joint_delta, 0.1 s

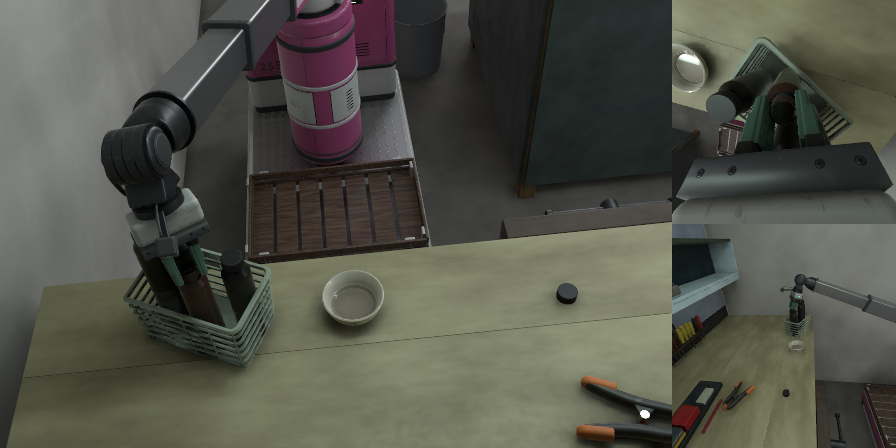R joints 11 108 308 303 12 -92 145, 1070 -189 199, 31 15 -94, 43 -90 0, 25. Camera 1716 48 1015, -65 -2 -76, 6 99 -8

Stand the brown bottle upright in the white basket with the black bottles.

R500500500500500500500518
